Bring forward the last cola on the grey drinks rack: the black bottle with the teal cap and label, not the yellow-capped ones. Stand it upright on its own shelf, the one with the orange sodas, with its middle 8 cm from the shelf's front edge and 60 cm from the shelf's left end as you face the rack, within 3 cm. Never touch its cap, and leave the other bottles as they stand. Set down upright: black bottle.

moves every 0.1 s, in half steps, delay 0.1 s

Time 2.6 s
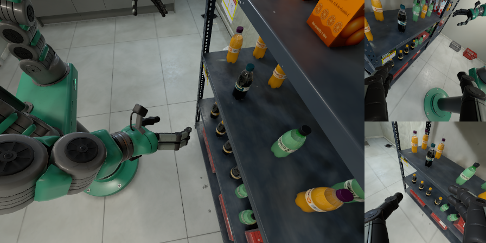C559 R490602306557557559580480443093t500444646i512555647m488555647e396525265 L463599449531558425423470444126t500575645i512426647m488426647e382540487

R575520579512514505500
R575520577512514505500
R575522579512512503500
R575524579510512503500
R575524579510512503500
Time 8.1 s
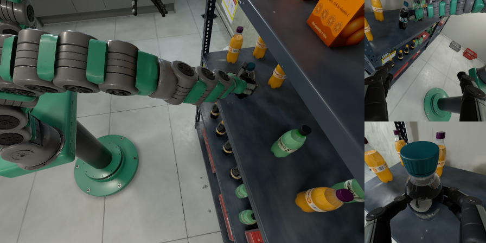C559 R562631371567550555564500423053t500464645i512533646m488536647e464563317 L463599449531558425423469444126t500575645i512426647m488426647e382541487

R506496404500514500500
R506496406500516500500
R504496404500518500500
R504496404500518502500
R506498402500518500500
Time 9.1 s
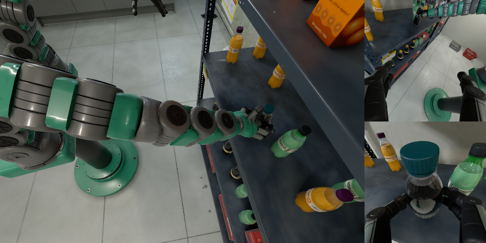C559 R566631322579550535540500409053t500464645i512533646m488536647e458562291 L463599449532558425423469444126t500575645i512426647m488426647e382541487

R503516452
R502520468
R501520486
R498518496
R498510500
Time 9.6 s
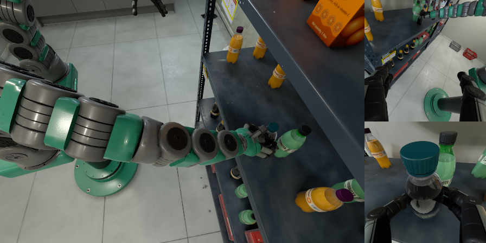C559 R567635310580550534539500408053t500464645i512533646m488536647e458566284 L463599449531558425423470444126t500575645i512426647m488426647e382541487

hold
hold
R498510500t500513497i500490498m500489498
Rt500504500i500497500m500496500
Rt500499500i500501500m500501500
Rt500499500i500501500
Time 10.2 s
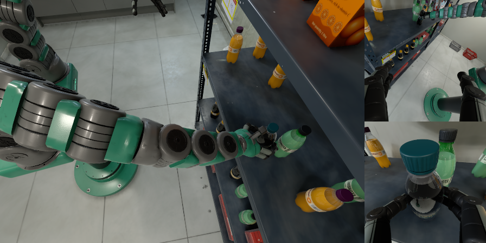C559 R567636310580549534539500408054t500464645i512533646m488536647e458567284 L463599449531558425423469444126t500575645i512426647m488426647e382541487

R500508502t500499500i500502500m500502500
Rt500498500i500502500m500502500
Rt500495500i500506500m500506500
R496498498t500497500m500503500
R486492495t500494500i500508500m500505500
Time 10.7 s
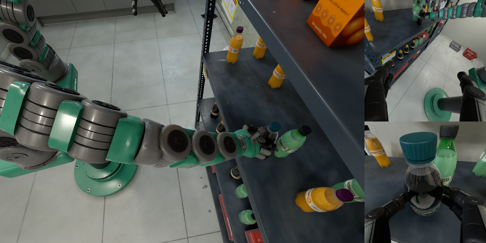C559 R567637310580550534539500408062t500460645i512538646m488540647e458568284 L463599449531558425423470444126t500575645i512426647m488426647e382540487

R475482490t500497500i500504500m500501500
R457470483t500493500i500507500m500507500
R442460474t500489500i500511500m500511500
R428452465t500488500i500512500m500513500
R420452465t500491500
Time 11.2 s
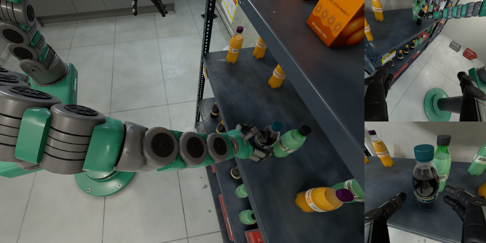C559 R558631306580550533539500408079t500451646i512548647m488547647e450562277 L463599449531558425423469444126t500575645i512426647m488426647e382541487

R422448465
R428454467
R440462470
R453472477
R471480484
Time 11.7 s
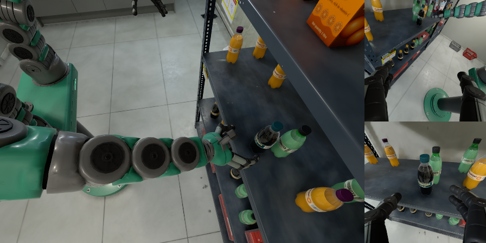C559 R539620299580550534539500408096t500443646i512556647m488556647e431552266 L463599449531558425423469444126t500575645i512426647m488426647e382541487

R483490491
R492498495
hold
R500500500
hold
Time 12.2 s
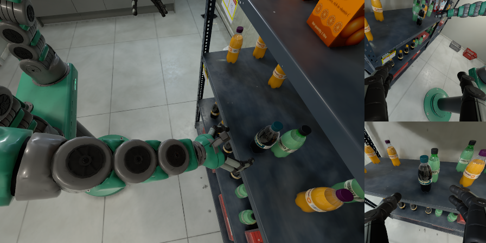C559 R535617296580550534539500408096t500443646i512556646m488556647e427548264 L463599449531558425423469444126t500575645i512426647m488426647e382540487

hold
hold
hold
hold
hold
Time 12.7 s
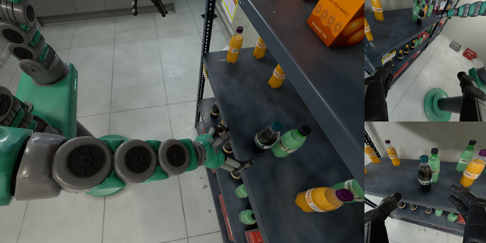C559 R535617296580550534539500408096t500443646i512556646m488556647e427548264 L463599449531558425423469444126t500575645i512426647m488426647e382540487

hold
hold
hold
hold
hold
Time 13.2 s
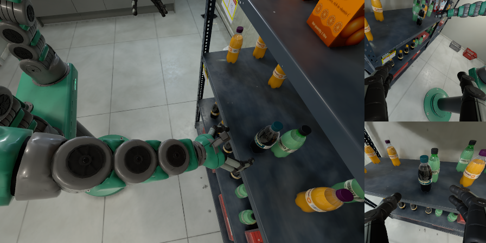C559 R535617296580550534539500408096t500443646i512556646m488556647e427548264 L463599449531558425423469444126t500575645i512426647m488426647e382540487

done
